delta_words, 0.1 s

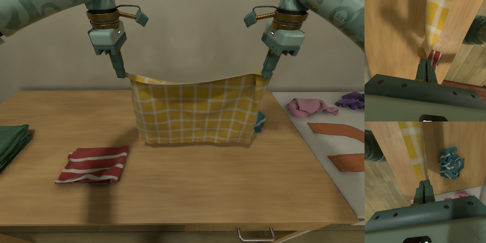R 246 230 430, -1 100 0, 1 0 100, 2. L -180 228 430, 0 100 0, 1 0 -100, 2. Base. Head 0 45. Camera 1410, 0 71 71, 100 0 0

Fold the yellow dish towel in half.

R right 1 away 1 tipaway 1 close 1 L left 1 away 1 tipaway 1 open 1 B500500500 E500500
